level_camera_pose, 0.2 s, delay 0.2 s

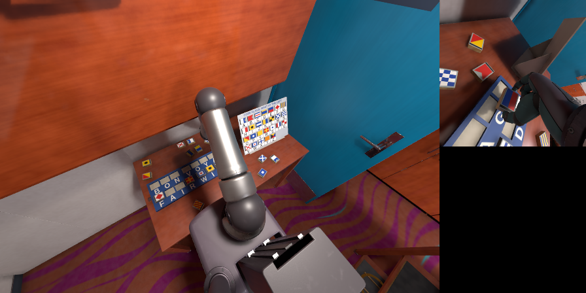R 26 823 607, 10 99 -11, 77 -1 64, 34, tips 15 13 124, 15 79 125, 6 45 63, -10 43 56, -22 41 51. Base. Camera 901, 0 81 59, 100 0 0
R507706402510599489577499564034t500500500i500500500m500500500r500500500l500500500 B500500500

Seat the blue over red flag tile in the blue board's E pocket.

R513712411509599487584500554019t502514499i501488498
